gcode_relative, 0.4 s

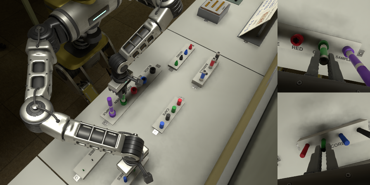R 530 -329 87, 0 -1 -100, -9 -100 1, 11. L 294 -105 90, 0 0 -100, 1 -100 0, 18. Base. Camera 667 -479 906, -33 43 -84, 80 60 0

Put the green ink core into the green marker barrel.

T1 G91 G1 X0.0 Y0.0 Z0.0 A0.0 B0.0 C0.0 S8.6
T2 G91 G1 X-0.4 Y0.5 Z-0.1 A0.0 B0.0 C0.0 S33.4
